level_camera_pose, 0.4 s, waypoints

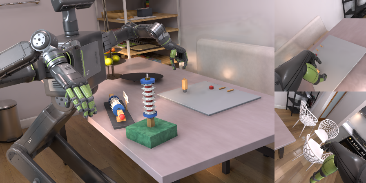R -200 337 951, 0 100 0, 76 0 -65, 96, tips 15 -12 123, 21 106 124, 4 106 125, -13 107 122, -28 104 102. L 185 422 1701, 2 100 -10, -97 -1 -26, 23, tips 15 -20 125, 15 -73 126, 7 -43 75, -10 -40 66, -22 -39 60. Base. Camera 604, -2 30 95, 100 8 0
R450584488500600500576500435096t500500500i500500500m500500500r500500500l500500500 L546605675502600490403499474023t500500500i500500500m500500500r500500500l500500500 B500500500

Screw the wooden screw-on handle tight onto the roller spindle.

L555619702499600500423499436023
